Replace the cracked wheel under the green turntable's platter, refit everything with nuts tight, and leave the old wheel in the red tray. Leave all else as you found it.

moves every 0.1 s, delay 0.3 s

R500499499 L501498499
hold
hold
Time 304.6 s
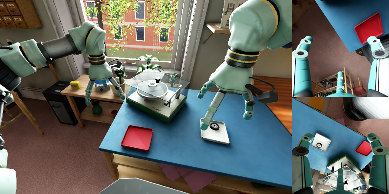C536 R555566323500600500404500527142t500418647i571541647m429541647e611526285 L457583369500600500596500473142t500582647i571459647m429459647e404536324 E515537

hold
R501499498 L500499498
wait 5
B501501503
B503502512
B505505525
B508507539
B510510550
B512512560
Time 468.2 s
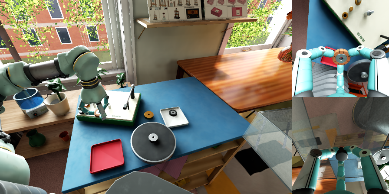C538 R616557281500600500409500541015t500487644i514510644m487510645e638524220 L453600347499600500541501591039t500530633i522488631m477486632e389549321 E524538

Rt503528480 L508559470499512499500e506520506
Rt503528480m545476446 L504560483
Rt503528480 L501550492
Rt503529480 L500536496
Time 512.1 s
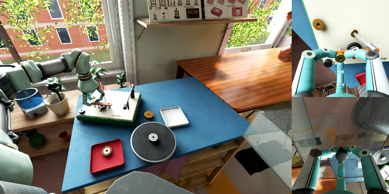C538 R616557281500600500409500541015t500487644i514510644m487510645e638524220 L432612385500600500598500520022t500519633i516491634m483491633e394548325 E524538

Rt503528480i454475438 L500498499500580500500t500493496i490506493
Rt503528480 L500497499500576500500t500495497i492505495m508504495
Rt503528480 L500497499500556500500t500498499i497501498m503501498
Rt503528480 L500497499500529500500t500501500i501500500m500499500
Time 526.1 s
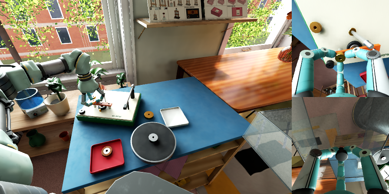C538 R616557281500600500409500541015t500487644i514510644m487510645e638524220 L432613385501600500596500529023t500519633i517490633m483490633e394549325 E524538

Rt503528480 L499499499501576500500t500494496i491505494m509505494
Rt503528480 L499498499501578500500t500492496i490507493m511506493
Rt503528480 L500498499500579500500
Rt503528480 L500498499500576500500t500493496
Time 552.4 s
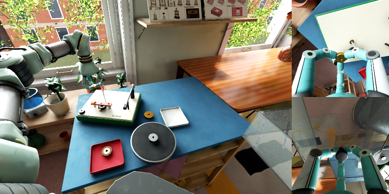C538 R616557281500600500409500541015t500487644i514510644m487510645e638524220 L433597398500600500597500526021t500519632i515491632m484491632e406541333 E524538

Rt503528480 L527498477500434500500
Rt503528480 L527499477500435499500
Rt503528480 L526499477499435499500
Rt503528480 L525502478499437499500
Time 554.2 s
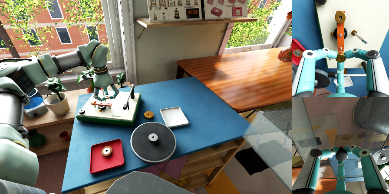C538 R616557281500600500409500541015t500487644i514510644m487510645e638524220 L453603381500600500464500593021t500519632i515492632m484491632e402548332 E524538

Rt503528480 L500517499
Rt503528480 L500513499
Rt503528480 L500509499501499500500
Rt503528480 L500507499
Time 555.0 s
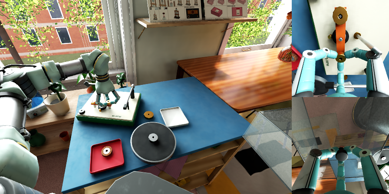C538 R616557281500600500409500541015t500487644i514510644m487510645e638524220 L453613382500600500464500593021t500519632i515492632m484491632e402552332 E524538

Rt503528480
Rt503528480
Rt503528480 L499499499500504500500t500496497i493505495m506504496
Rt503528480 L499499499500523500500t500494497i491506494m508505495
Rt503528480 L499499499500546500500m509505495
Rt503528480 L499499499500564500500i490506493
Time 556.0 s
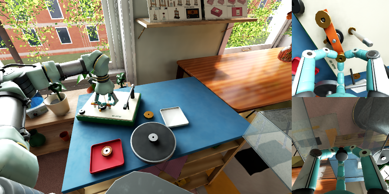C538 R616557281500600500409500541015t500487644i514510644m487510645e638524220 L453613382500600500507500600021t500519632i516492631m484492631e402551332 E524538

Rt503528480 L500500500500576500500t500495497i493505495m506504496
Rt503528480 L500499499500556500500t500498499i497502499m502501499
Rt503528480 L500499499500529500500t500501500i501500500m499500500
Rt503528480 L500499499500491500500t500503500i502499500m498499500
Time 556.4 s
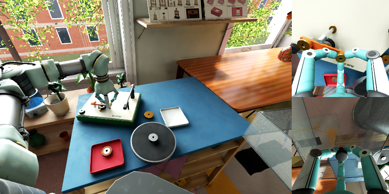C538 R616557281500600500409500541015t500487644i514510644m487510645e638524220 L452613382500600500584500555021t500519632i515492631m484492631e402549332 E524538

Rt503528480 L500499499500459500500t500503500i502499500
Rt503528480 L500499499500437500500e503502502
Rt503528480 L499498499500427500500
Rt503528480 L499497499500423500500
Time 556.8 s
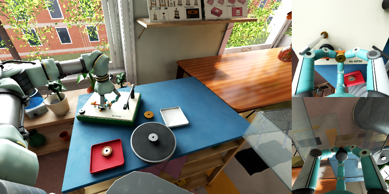C538 R616557281500600500409500541015t500487644i514510644m487510645e638524220 L453613382500600500589500545025t500522632i518491632m482491632e402549332 E524538

Rt503528480 L499497499500422500500
Rt503528480 L499498499500421500500
Rt503528480 L500498499500429500500t500496501i497501501m503501501
Rt503528480 L500498499500467500500t500495501i496501501m504501501
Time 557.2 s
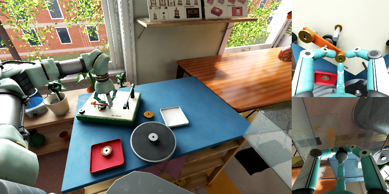C538 R616557281500600500409500541015t500487644i514510644m487510645e638524220 L453612382500600500542500591027t500522632i518491632m482491632e402549332 E524538

Rt503528480 L500498499500512500500t500495501i496502501m501500501
Rt503528480 L500499499500549500500t500500499i498500499m501500500
Rt503528480 L500499499500568500500t500498498i495503496m505503497
Rt503528480 L500499499500576500500t500495496i491506493m509505494
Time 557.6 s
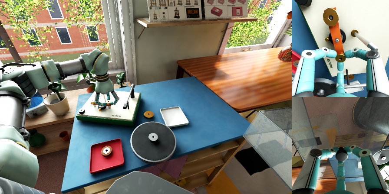C538 R616557281500600500409500541015t500487644i514510644m487510645e638524220 L453612382500600500481500598023t500519633i517491634m483490633e402551332 E524538

Rt503528480 L500499499500578500500t500492495i489507492m511506492
Rt503528480 L500498499501579500500t500493496m510506493
Rt503528480 L500498499501576500500t500495497i492505495m507504495
Rt503528480 L500498499500556500500t500498499i497502498m503502498
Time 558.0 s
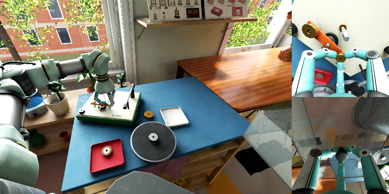C538 R616557281500600500409500541015t500487644i514510644m487510645e638524220 L453612382500600500546501589020t500519632i515491632m485491632e402549332 E524538

Rt503528480 L500498499500529500500t500501500i501500500m499500500
Rt503528480 L500498499500491500500t500503500i502499500m498499500
Rt503528480 L500498499500459500500t500503500i502499500m497499500
Rt503528480 L499498499500437500500m498499500
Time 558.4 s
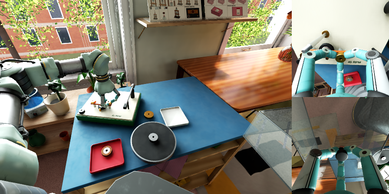C538 R616557281500600500409500541015t500487644i514510644m487510645e638524220 L453612382500600500593500536021t500519632i516491633m484491632e403548332 E524538

Rt503528480 L499499499500427500500
Rt503528480 L499499499500423500500i502499500
Rt503528480 L499499498500422500500e501505501
Rt503528480 L499499499500422500500m499499500
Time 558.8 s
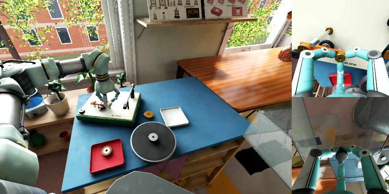C538 R616557281500600500409500541015t500487644i514510644m487510645e638524220 L453612382500600500574500567027t500522632i518490633m481489632e403548332 E524538

Rt503528480 L500499498500429500500t500496501i496502500m503502500
Rt503528480 L500499499500467500500t500495501m504502500
Rt503528480 L500499499500511500500i495503500
Rt503528480 L500498499500549500500t500501500i499500500m504502500
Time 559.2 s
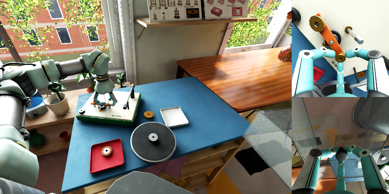C538 R616557281500600500409500541015t500487644i514510644m487510645e638524220 L452613382500600500503500600029t500522632i520489633m481489632e402550332 E524538

Rt503528480 L500499499500569500500t500498498i496502497m504502498
Rt503528480 L500499499501576500500t500494496i492505494m507504495
Rt503528480 L499499499500578499500t500491495i489507492m510506492
Rt503528480 L499498499500579499500
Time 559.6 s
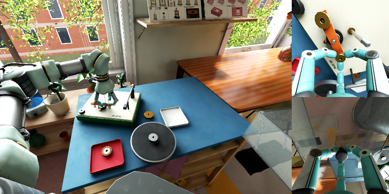C538 R616557281500600500409500541015t500487644i514510644m487510645e638524220 L453613382500600500508500600023t500520633i517490633m484491633e402551332 E524538

Rt503528480 L499498499500576500500t500493496
Rt503528480 L500498499500557500500
Rt503528480
Rt503528480
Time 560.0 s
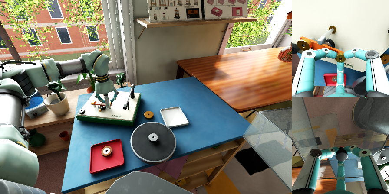C538 R616557281500600500409500541015t500487644i514510644m487510645e638524220 L453613382500600500578500563020t500518632i516491632m485491632e402549332 E524538

Rt503528480 Lt500496497i493504496m506504496
Rt503528480 L499498498500502500500
Rt503528480
Rt503528480
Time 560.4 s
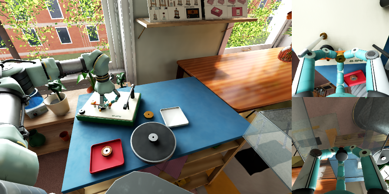C538 R616557281500600500409500541015t500487644i514510644m487510645e638524220 L453613382500600500596500529020t500518632i516491632m485491632e403548332 E524538

Rt503528480
Rt503528480
Rt503528480
Rt503528480 Lt500497499i497502498m504502498
Rt503528480 L500498499501498500500t500499500i499500500m501500500
Rt503528480 L500498499501486500500t500502500i501499500m499499500
Rt503528480 L500498499501464500500t500503500i502499500m497499500
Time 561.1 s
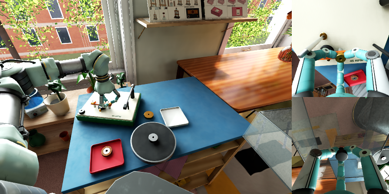C538 R616557281500600500409500541015t500487644i514510644m487510645e638524220 L452613382500600500596500528021t500519632i516491632m484492632e403548332 E524538

Rt503528480 L500498499500444500500i502499499
Rt503528480 L500498499500430500500
Rt503528480 L500499499500425500500m499499500e502506502
Rt503528480 L499499499500422500500i501499500m499499500
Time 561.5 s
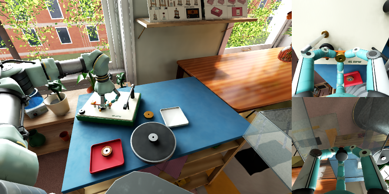C538 R616557281500600500409500541015t500487644i514510644m487510645e638524220 L453613382500600500589500545026t500521633i518490633m482490632e402548332 E524538

Rt503528480 L499499499500422500500
Rt503528480 L499499499500421500500i501499501
Rt503528480 L499499499500446500500t500495500i496502501m504502500
Rt503528480 L500498499500490500500
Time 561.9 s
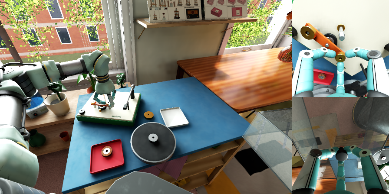C538 R616558281500600500409500541015t500487644i514510644m487510645e638525220 L453613382500600500522500597028t500522633i519489632m481490632e402551332 E524538

Rt503528480 L500499499500533500500t500495500i495503500m504502500
Rt503528480 L500499499500561500500t500501500i495503500m500499500
Rt503528480 L500499499500573500500t500498498i496502497m504502497
Rt503528480 L500499499500577500500t500495496i492504494m508504495
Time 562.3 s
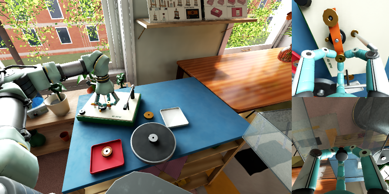C538 R616558281500600500409500541015t500487644i514510644m487510645e638525220 L452614382500600500485500599023t500519633i517490633m483491633e402553332 E524538

Rt503528480 L500499499500579500500t500491495i490506492m512506493
Rt503528480 L500498499500579499500
Rt503528480 L500498499500567499500t500496498i495503497m505503497
Rt503528480 Lt500501500i500500501m499500500
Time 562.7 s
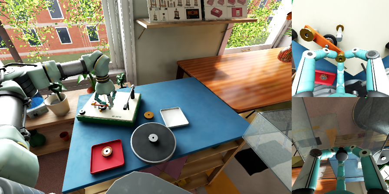C538 R616558281500600500409500541015t500487644i514510644m487510645e638525220 L453614382500600500555501584021t500519632i515491632m484491632e403551332 E524538

Rt503528480 L499498498501510500500t500502500i501499500m498499500
Rt503528480 L499498498501474500500t500504500i502499500m497499500e502498501
Rt503528480 L499498498500447500500m498499500
Rt503528480 L499498499500431500500i501499500
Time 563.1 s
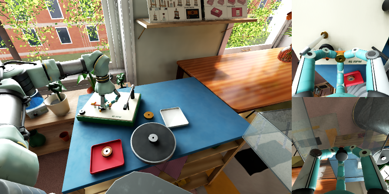C538 R616558281500600500409500541015t500487644i514510644m487510645e638525220 L453614382500600500594500534022t500519632i516491633m483491633e403549332 E524538

Rt503528480 L500498499500425500500i501499499
Rt503528480 L500499499500423500500
Rt503528480 L499499499500422500500i502499500
Rt503528480 L499499499500421500500m500499500
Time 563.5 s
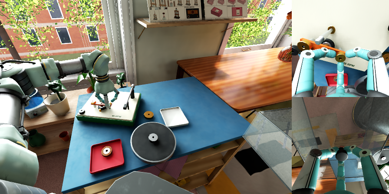C538 R616557281500600500409500541015t500487644i514510644m487510645e638524220 L453613382500600500559500581028t500523632i518489633m481490633e402549332 E524538

Rt503528480 L499499499500446500500t500495500i496503500m505502500
Rt503528480 L500499499500489500500i496503500
Rt503528480 L500499499500532500500t500495500i496503500
Rt503528480 L500499499500561500500t500501500i499500500m501501500
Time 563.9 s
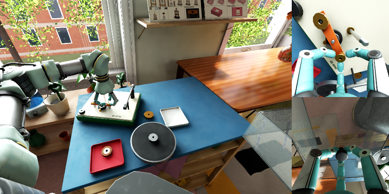C538 R616557281500600500409500541015t500487644i514510644m487510645e638524220 L453613382500600500485500599027t500522632i519489633m482489633e402551332 E524538

Rt503528480 L499499499500573500500t500498498i495503497m505503497
Rt503528480 L499499499500578500500t500495496i491505494m509505494
Rt503528480 L499499499500579500500t500492495i489507492m512506492
Rt503528480 L499498500501580500500t500493496m511505493
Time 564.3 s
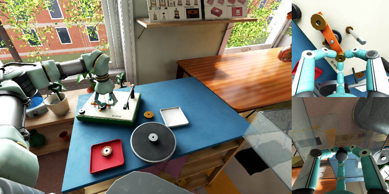C538 R616557281500600500409500541015t500487644i514510644m487510645e638524220 L453613382500600500517500598023t500520633i516490633m483491633e402551332 E524538

Rt503528480 L500498499500567499500t500497499i495503497m506503497
Rt503528480 Lt500501500i500500501m500500501
Rt503528480 L500498499500509500500t500502500i501499500m498499500
Rt503528480 L500498499500474500500t500503500i503499500m498499500
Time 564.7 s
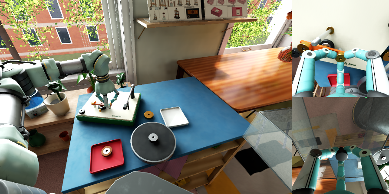C538 R616557281500600500409500541015t500487644i514510644m487510645e638524220 L452613382500600500584500555020t500518632i515491632m484491632e403549332 E524538

Rt503528480 L500499499500447500500t500503500m498499499
Rt503528480 L499499499500431500500t500501500
Rt503528480 L499499499500425500500
Rt503528480 L499499499500422500500i501499500m499499500e502506502
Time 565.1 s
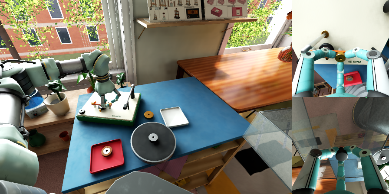C538 R616557281500600500409500541015t500487644i514510644m487510645e638524220 L453613382500600500589500545026t500521632i517490633m482490633e403548332 E524538

Rt503528480 L499499499500422500500
Rt503528480 L499499499500421500500t500501501
Rt503528480 L500498499500446500500t500495501i495503500m504502500
Rt503528480 L500499499500490500500i495503500
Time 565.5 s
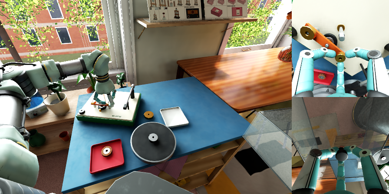C538 R616557281500600500409500541015t500487644i514510644m487510645e638525220 L453613382500600500532500595028t500522632i519489633m481490632e402550332 E524538

Rt503529480 L500498499500533500500t500495500m504502500
Rt503529480 L500499499500561500500t500500499i498502498m502501499
Rt503528480 L500499499500573500500t500497497i494504495m506503496
Rt503528480 L500499499501577500500t500494495i490506492m510505493
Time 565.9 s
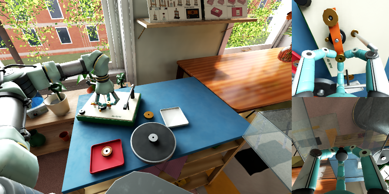C538 R616558281500600500409500541015t500487644i514510644m487510645e638525220 L453613382500600500485500599023t500518633i517490634m483491633e402552332 E524538

Rt503528480 L500498499501579500500t500493495i489507492m510506493
Rt503529480 L500498499501579500500t500493496
Rt503529480 L500497499500567500500m509505494
Rt503528480 L500497499500545500500
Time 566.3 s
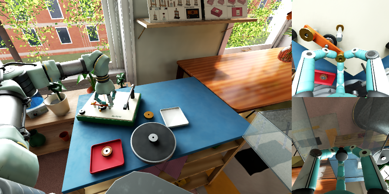C538 R616558281500600500409500541015t500487644i514510644m487510645e638525220 L453613382500600500555500584020t500518632i516491632m484491632e402550332 E524538

Rt503528480 L500497499500524500500
Rt503528480 Lt500495497i491505495m508504495
Rt503529480 Lt500496498i493505496m506504496
Rt503529480
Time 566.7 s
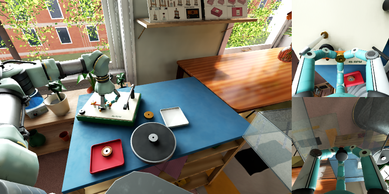C538 R616557281500600500409500541015t500487644i514510644m487510645e638525220 L453613382500600500595500531020t500518632i515491632m484491632e403548332 E524538

Rt503528480
Rt503528480 Lt500498499i496502498m503502498
Rt503528480 L500498499500498500500t500500499i499500500m501500500
Rt503529480 L500498499500486500500t500501500i501499500m499499500
Rt503529480 L500498498500464500500t500503500i502499500m498499500
Rt503528480 L499499498500444500500i502499499m498499499
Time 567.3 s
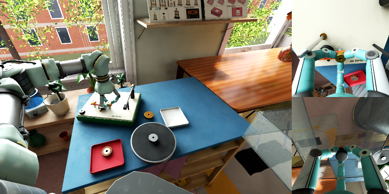C538 R616557281500600500409500541015t500487644i514510644m487510645e638525220 L453613382500600500596500528021t500518632i516490633m483491632e403548332 E524538

Rt503528480 L499499499500430500500e502503501
Rt503528480 L499500499500425500500t500501500i502499500
Rt503529480 L499499499500422500500t500501500m499500500
Rt503529480 L500498499500422500500i501500500m499500501
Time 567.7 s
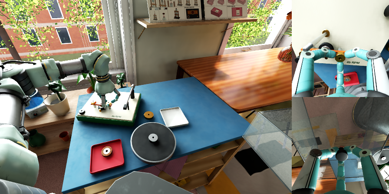C538 R616557281500600500409500541015t500487644i514510644m487510645e638525220 L453613382500600500585500552026t500521632i518489633m482490632e402549332 E524538

Rt503528480 L499498499500421500500
Rt503528480 L499499499500446500500t500495500i496503500m504502501
Rt503528480 L499499499500489500500
Rt503529480 L500499499500532500500i496503500m505502500
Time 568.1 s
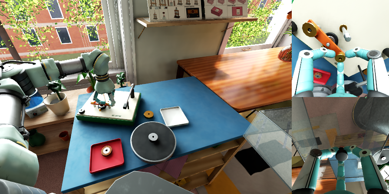C538 R616556281500600500409500541015t500487644i514510644m487510645e638524220 L453612382500600500513500599029t500522632i519489633m480489632e402550332 E524538

Rt503529480 L500498499500561500500t500501500i499500499m501500499
Rt503528480 L500499499500573500500t500498498i495503496m505502496
Rt503528480 L500499498500578500500t500495496i491505494m509505494
Rt503528480 L500498499500579500500t500492495i489506493m511506493
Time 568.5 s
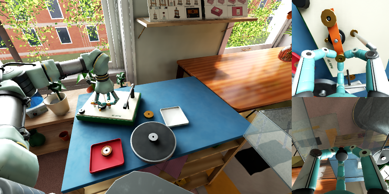C538 R616556281500600500409500541015t500487644i514510644m487510645e638524220 L453612382500600500499500600022t500518633i517490633m483491633e402550332 E524538

Rt503529480 L500498499500580499500i490506494
Rt503529480 L500498499500567499500t500497498i495503497m505503497
Rt503528480 Lt500501500i500499500m499500500
Rt503528480 L500498498501509500500t500502500i501499500m498499500
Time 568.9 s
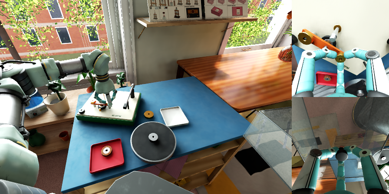C538 R616556281500600500409500541015t500487644i514510644m487510645e638524220 L453612382500600500563500578020t500518632i516491632m484491632e403548332 E524538

Rt503529480 L500498498500474500500t500503500i503499500m498498500
Rt503529480 L499498499500447500500
Rt503528480 L499498499500431500500t500501500
Rt503528480 L499499499500425500500
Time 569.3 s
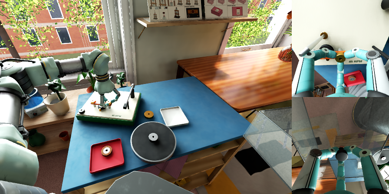C538 R616556281500600500409500541015t500487644i514510644m487510645e638524220 L453612382500600500594500533023t500520632i517490632m483491632e403547332 E524538

Rt503529480 L499499499500423500500i500499500m499500500e502505502
Rt503529480 L500499498500422500500t500501500i501499500
Rt503528480 L500498499500421500500m499499500
Rt503528480 L500499499500446500500t500495501i496502500m504502500
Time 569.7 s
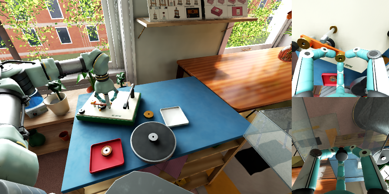C538 R616556281500600500409500541015t500487644i514510644m487510645e638524220 L453612382500600500551500586027t500521632i519490632m482489632e402549332 E524538

Rt503529480 L499499499500489500500t500495501
Rt503529480 L499499499500532500500
Rt503528480 L499499499500561500500t500502500i501500500
Rt503528480 L499499498500573500500t500498498i497503498m504502498
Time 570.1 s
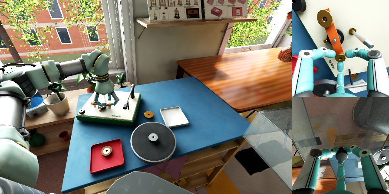C538 R616557281500600500409500541015t500487644i514510644m487510645e638524220 L453613382500600500481500598024t500520632i518490632m482490632e402551332 E524538

Rt503529480 L499499499500578500500t500494496i492505495m508504495
Rt503529480 L499499499500579500500t500491495i489506493m511505493
Rt503528480 L499499499500580500500
Rt503528480 L499498499500567500500t500497498i495503497m505502497
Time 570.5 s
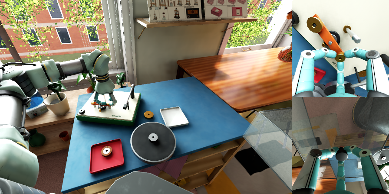C538 R616557281500600500409500541015t500487644i514510644m487510645e638524220 L453613382500600500536500593022t500519632i516491632m484492632e402550332 E524538

Rt503529480 Lt500501500i501500500m500501500
Rt503529480 L499498499501509500500t500502500i502499500m499499500
Rt503528480 L499498499501474500500t500503500i503499500m498498500
Rt503528480 L499499499500447499500
